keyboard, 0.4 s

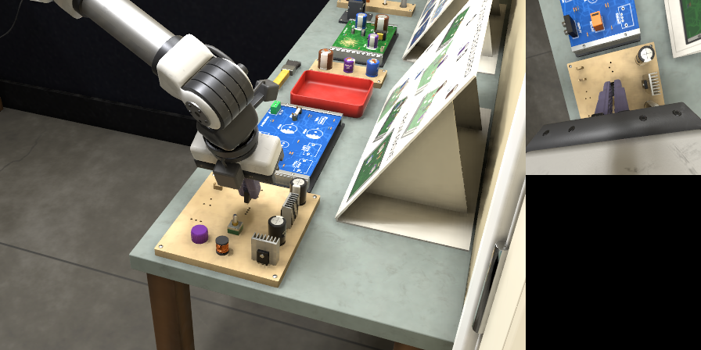R -17 562 756, 15 90 40, 94 0 -35, 6. Base. Camera 612, 0 58 81, 100 -1 0

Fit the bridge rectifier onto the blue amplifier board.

> d42 r22 w79 x6
